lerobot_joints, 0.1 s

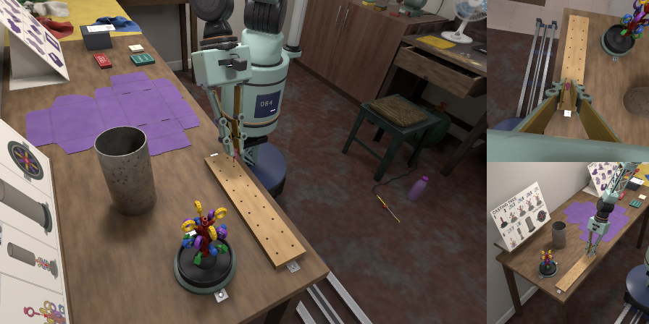R joints 48 25 135 83 18 -128, 523 -392 96, 43 -1 -90, -1 -100 1, 14. Torso joints 33. Base. Camera 1030 -699 579, -61 42 -67, 49 87 8
{"j1.pos": 48.2, "j2.pos": 25.5, "j3.pos": 134.5, "j4.pos": 83.2, "j5.pos": 18.3, "j6.pos": -127.9, "grip.pos": 8, "t1.pos": 33.0, "forward.pos": 0.0, "left.pos": 0.0, "turn_left.pos": 0.0}

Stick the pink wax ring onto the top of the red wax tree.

{"j1.pos": 47.7, "j2.pos": 24.6, "j3.pos": 129.5, "j4.pos": 66.4, "j5.pos": 19.8, "j6.pos": -109.8, "grip.pos": 0, "t1.pos": 33.0, "forward.pos": 0.0, "left.pos": 0.0, "turn_left.pos": 0.0}
